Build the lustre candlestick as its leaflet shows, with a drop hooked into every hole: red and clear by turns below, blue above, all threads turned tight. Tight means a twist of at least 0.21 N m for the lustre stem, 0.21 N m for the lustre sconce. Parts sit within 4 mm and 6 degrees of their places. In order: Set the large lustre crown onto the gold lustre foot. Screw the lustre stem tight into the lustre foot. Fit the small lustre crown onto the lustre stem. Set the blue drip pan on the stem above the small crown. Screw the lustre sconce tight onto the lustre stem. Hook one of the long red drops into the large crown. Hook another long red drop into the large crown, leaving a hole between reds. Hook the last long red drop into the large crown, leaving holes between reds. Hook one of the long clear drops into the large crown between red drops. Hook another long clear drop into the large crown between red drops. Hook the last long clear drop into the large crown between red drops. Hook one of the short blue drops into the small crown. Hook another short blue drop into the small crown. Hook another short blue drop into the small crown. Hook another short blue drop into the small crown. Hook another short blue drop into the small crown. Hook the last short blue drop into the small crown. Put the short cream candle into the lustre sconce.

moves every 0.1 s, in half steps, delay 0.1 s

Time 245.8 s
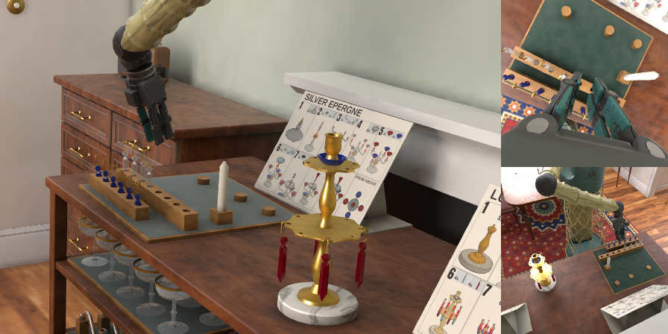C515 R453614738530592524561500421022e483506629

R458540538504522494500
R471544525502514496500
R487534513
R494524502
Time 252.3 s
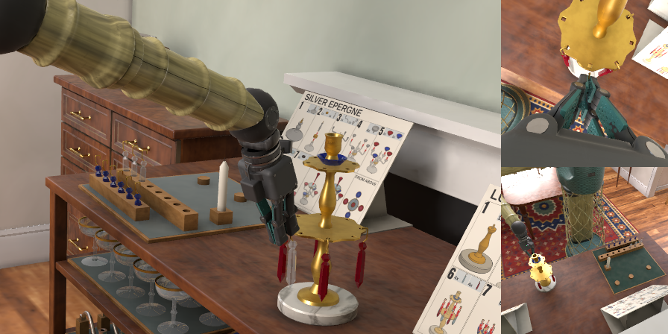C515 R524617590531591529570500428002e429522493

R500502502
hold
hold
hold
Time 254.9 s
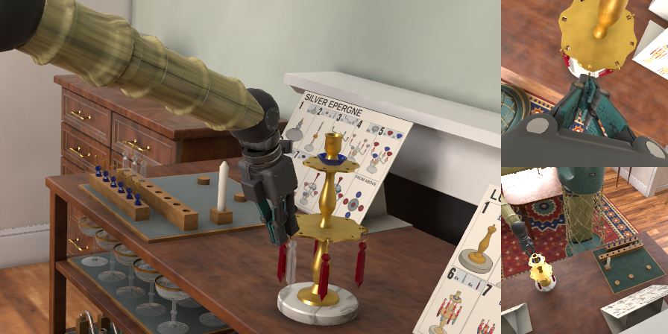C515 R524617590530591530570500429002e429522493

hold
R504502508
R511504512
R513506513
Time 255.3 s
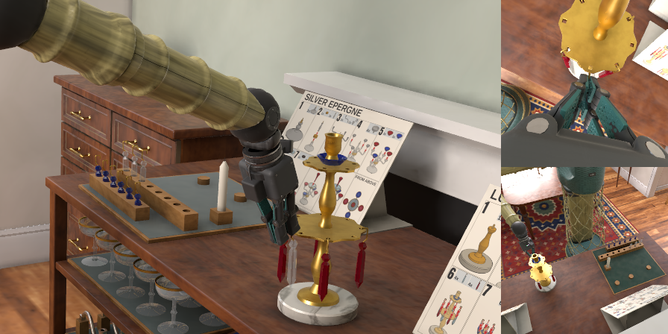C515 R526617591530591530570500429002e431520495

R509510514
R504510508
R500508504
R498506500
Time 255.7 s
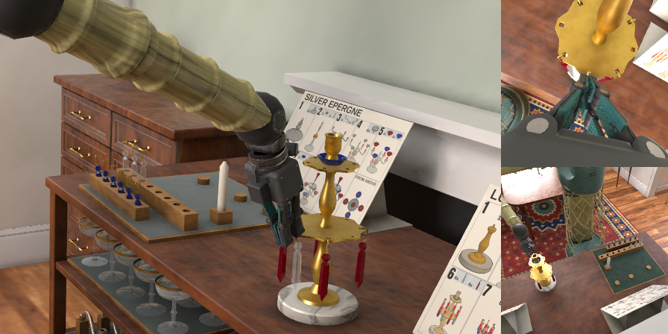C515 R527619593530591530570500429002e434518497

hold
hold
hold
R500500502500500500516
hold
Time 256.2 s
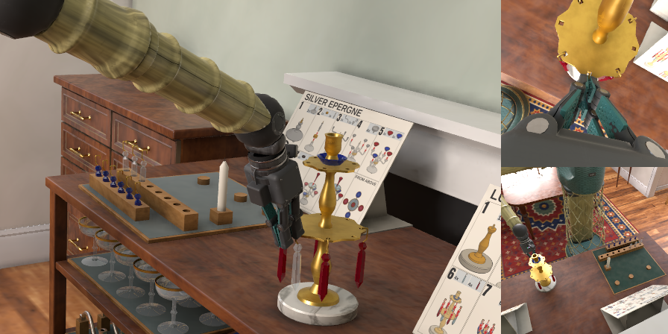C515 R527619593530591530570500429003e434518497

hold
R498502502
hold
hold
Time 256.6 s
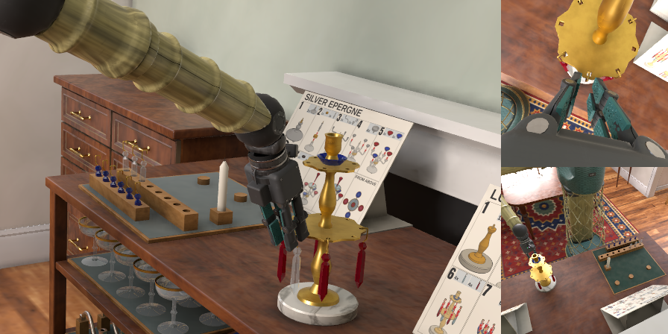C515 R527619593530591530570500429022e434518497

hold
hold
hold
R494496496
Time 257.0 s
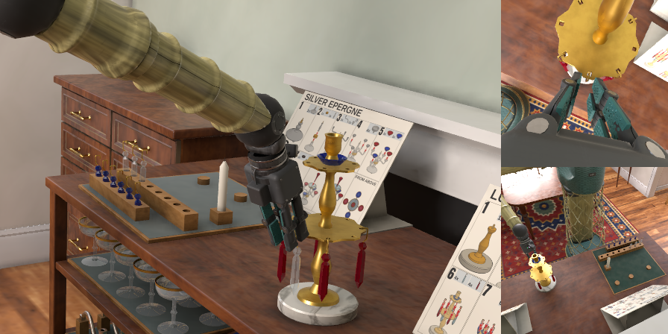C515 R527619593530591530570500429022e434518497

R486490491
R472480491
R462474500500502500500
R453476520
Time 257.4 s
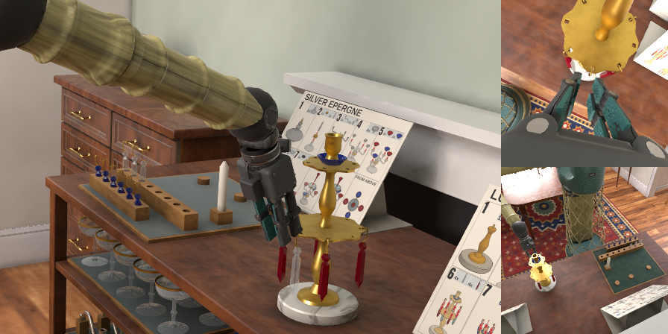C515 R522616591530591530570500428022e427523492

R448480544500502500500
R447488569500504500500
R448494589
R451498598498504500500
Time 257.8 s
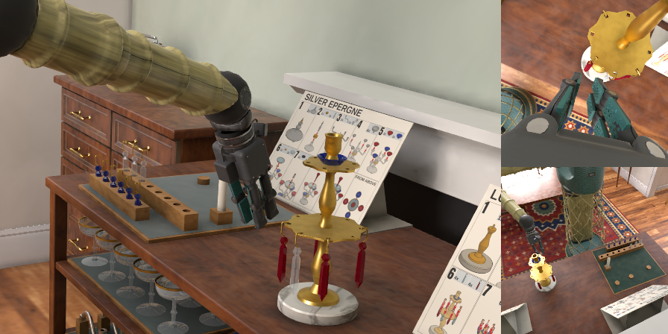C515 R511612604531590529568500427022e430521494

R453498600
R451500600500504500500e569454557
R451502598e565464561
R452502596502504502500
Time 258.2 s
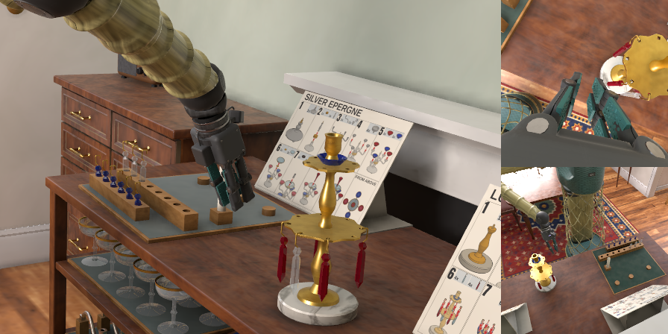C515 R500612626532591527566499425022e447509508

R454500594502504502500
R456502592500504500500
R456502594
R453502598502502500500
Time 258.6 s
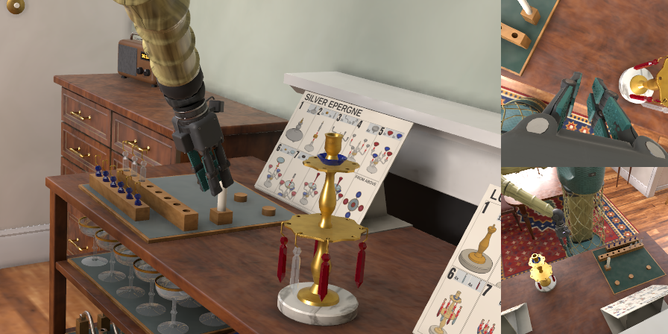C515 R491612647533591526563500423022e462502527

R451500600502504500500
R453500598500504500500e555490602
R454502596500504500500
R454502594
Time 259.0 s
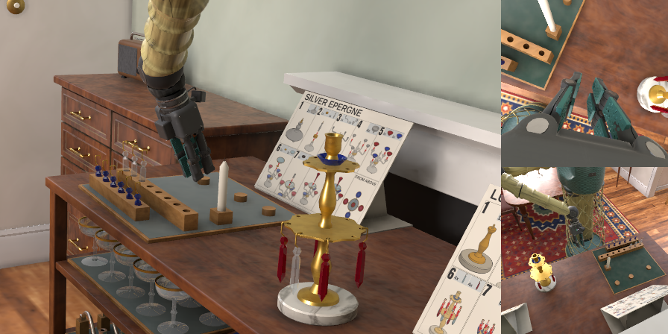C515 R481612668534591525561500420022e475501551

R452502596500502502500
R453500598500504500500
R453500598500504500500
R454500596502504500500
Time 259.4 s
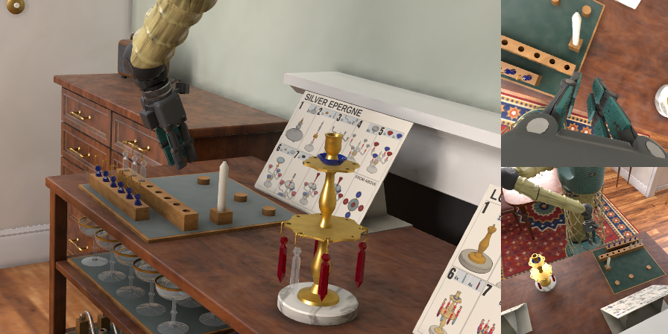C515 R471612690534591524558500419022e483500577

R454502594502504500500e515506609
R454502596e511508610
R452502596500502500500e505506612
R452502596500504500500
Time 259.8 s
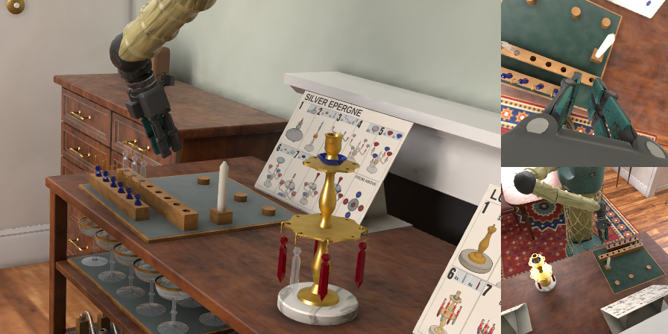C515 R461612711535591524556500417022e486503603

R452502596500504500500
R454500596502504500500
R454502596502504500500
R452504596
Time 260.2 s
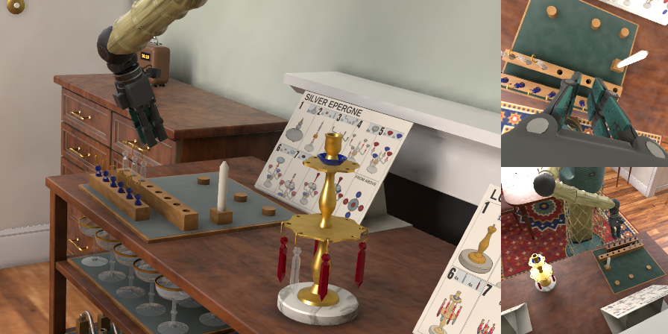C515 R451612732536591522553500415022e484505627

R454510592500502500500
R460520584500504500500
R465530570
R474538551502502500500
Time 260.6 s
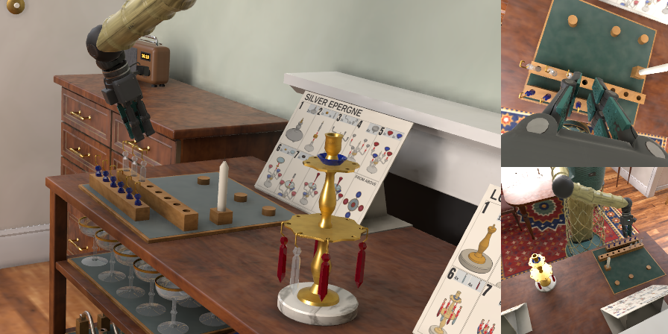C515 R442616750536591521551500414022e478510648

R486540533
R493534514
R498522504
R498512500
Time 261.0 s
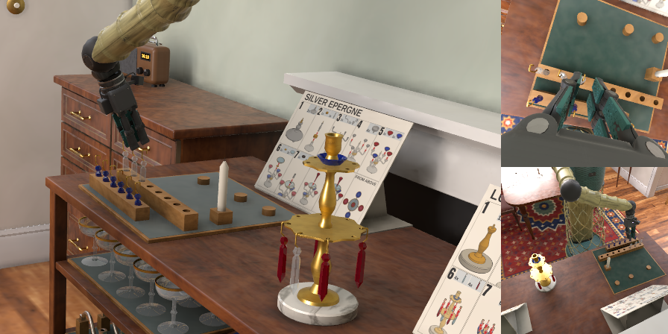C515 R440622755536591521551500414022e476515653

R498506500
hold
hold
hold
R502518502
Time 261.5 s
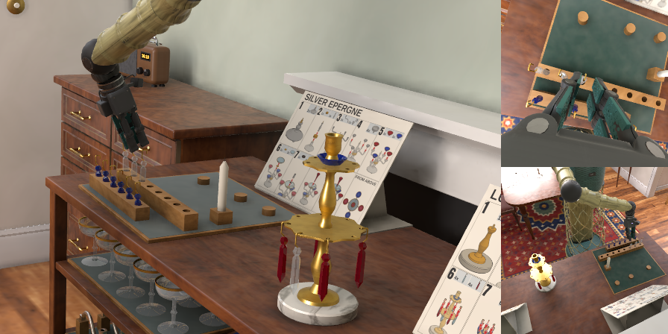C515 R440623755536591522551500414022e476515654

R502534506500498500500
R500536506
R500528502
R500516500
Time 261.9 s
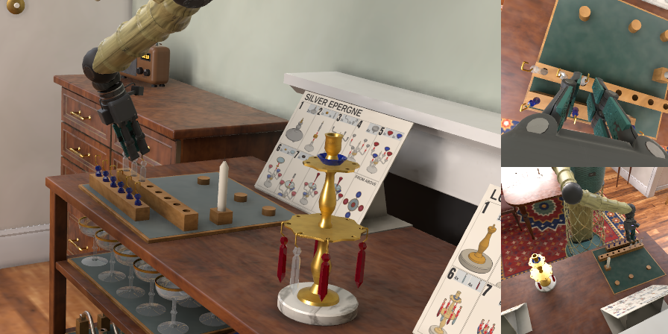C515 R440630756536591522552500414022e475520655

hold
hold
R500502500500500500478
hold
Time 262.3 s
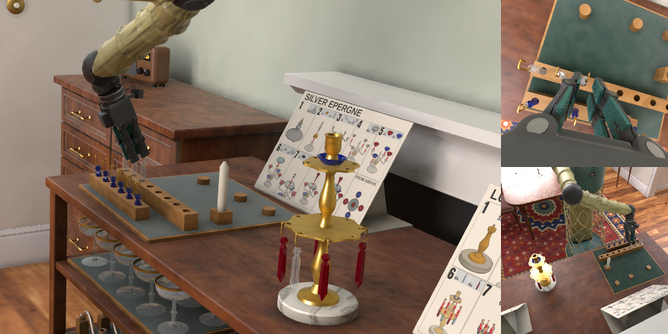C515 R440630756536591522552500414019e475520655

hold
hold
hold
hold
R498492500
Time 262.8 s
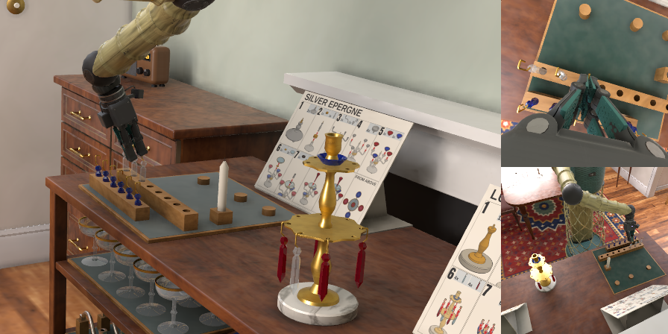C515 R440630756536591522552500414002e475520655

R500480500
R502460498
R504444492500502500500
R511436481500506500500
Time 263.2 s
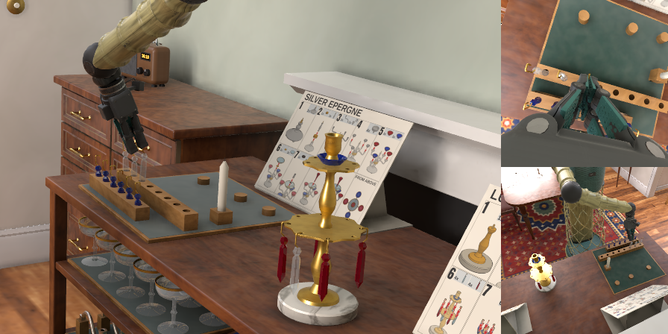C515 R441622755536591522551500414002e476514653

R522438467500512500500
R536454448498518500500e519464443
R545474432498522500500
R554492421500526500500
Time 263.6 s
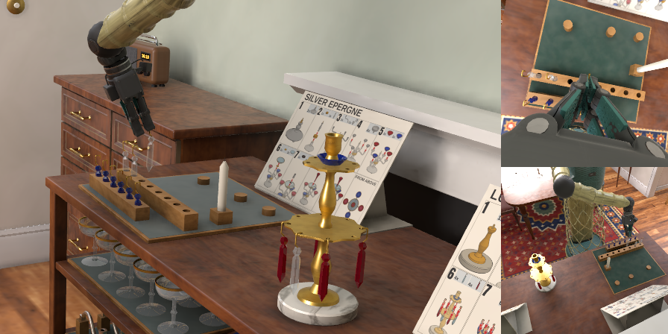C515 R448611744538591517540500409002e480507641

R558502415500528500500
R558506411498530500500
R558506411498530500500
R558506413498530498500
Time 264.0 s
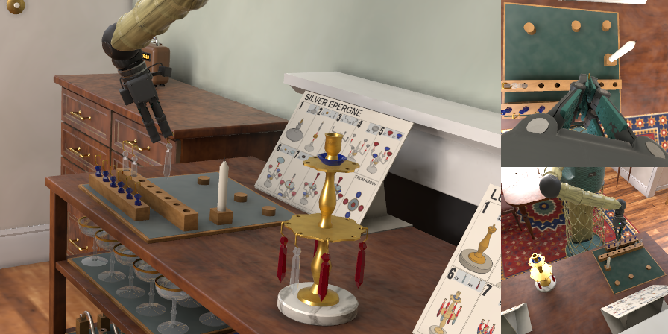C515 R460611725541591509520501402002e484506624

R558506411498530498500
R558506411498528500500e510498413
R558506413500528500500
R558506411500530500500
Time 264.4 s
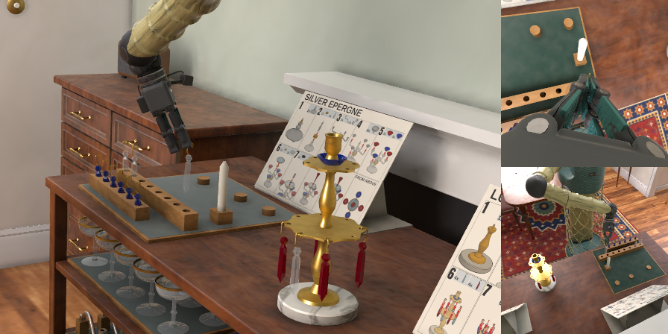C515 R473612706542591500498501400002e486507606

R560504411498530500500
R558504413498530500500
R558504415500528498500
R558506413500528498500
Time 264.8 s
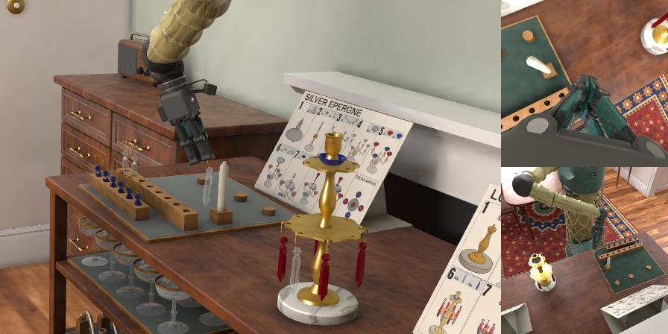C515 R486613686541591490476501403002e485506588

R558506411498530500500e488502422
R556504413498530500500e488504422
R556504413498528500500
R558504413500528498500
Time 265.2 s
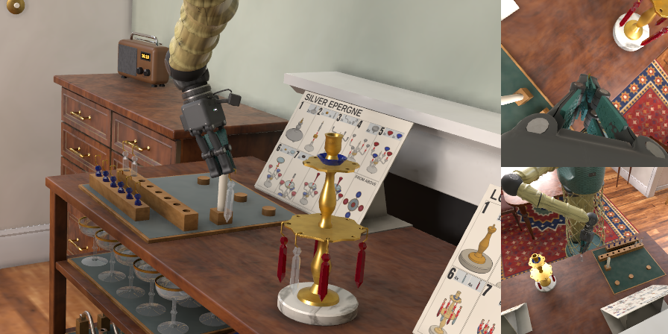C515 R499614667537591481455500411002e483507571

R558506413500530498500
R558506413500528500500
R558506415498526500500
R556508419498524500500
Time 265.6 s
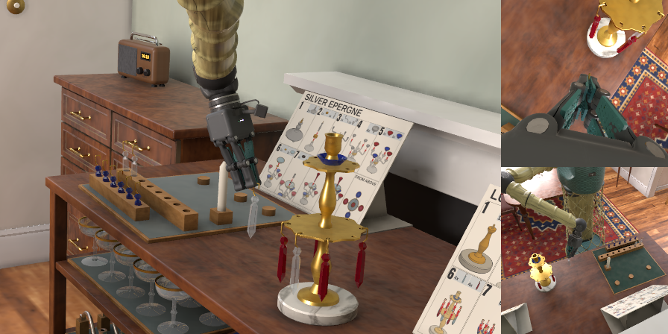C515 R512615647533591474437500422002e478508557

R555510425500520500500e480508447
R549512436500514498500e484510457
R540512450498508498500e486502467
R527508471
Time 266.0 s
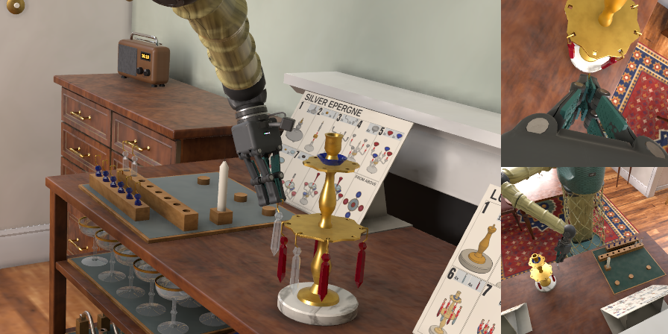C515 R523617633529591470429500430002e475510548

R515506485
hold
R500500498
hold
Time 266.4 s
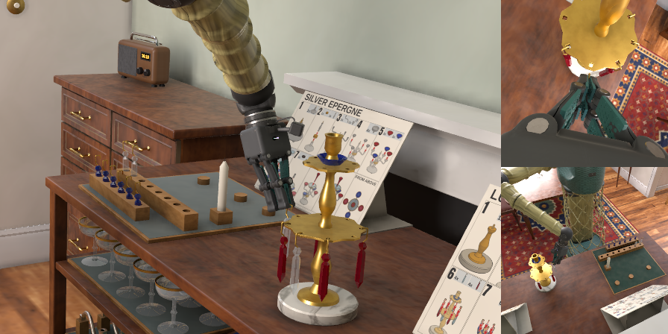C515 R525617631530591470429500430002e475510547

hold
R498502502
hold
hold
hold
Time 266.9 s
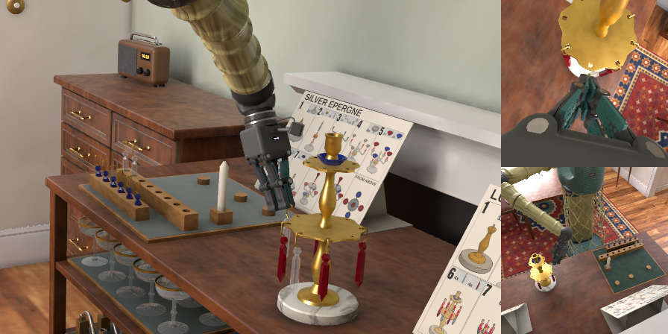C515 R525617631530591470429500430002e475510547

R506500496
R512500489
R513504487
R512506489500502500500
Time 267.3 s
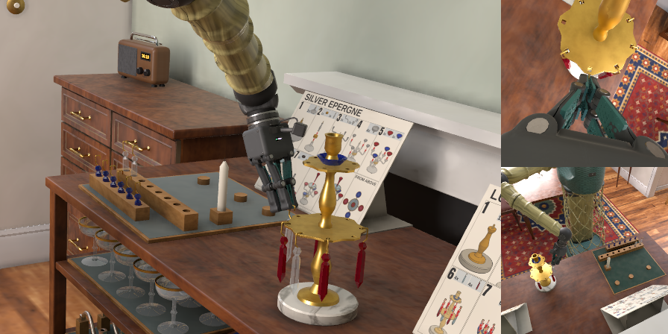C515 R527618629529591470429500430002e474510546

R508508494
R502510500
hold
hold
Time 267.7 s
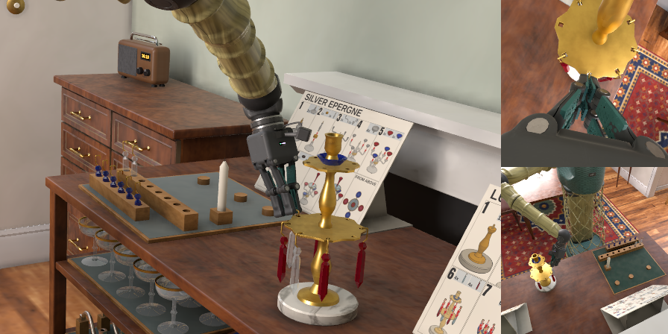C515 R528619628529591469428499430002e474511546

hold
hold
R500502500500500500516
hold
hold
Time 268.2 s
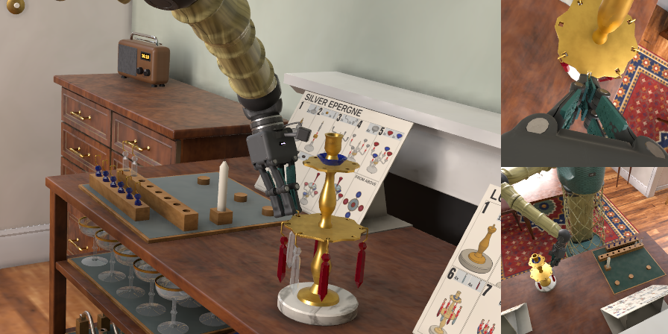C515 R528619628529591469428500430016e474511546

hold
R498500502
hold
hold
